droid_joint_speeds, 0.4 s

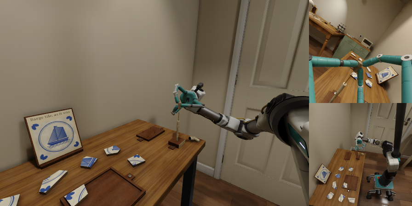R joints 36 56 -6 120 -40 63 -155, 476 -89 172, 0 100 -2, 100 0 7, 12, tips 0 -14 167, 10 6 167, -10 5 167. Torso joints 122. Camera 281 399 313, 50 -83 -24, -85 -52 3

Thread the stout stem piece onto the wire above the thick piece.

[-0.04, -0.02, 0.01, 0.00, -0.02, 0.01, -0.03, 1.00, 0.000, 0.000, 0.000, 0.000, 0.000, 0.000, 0.000, 0.000, 0.000, 0.000]
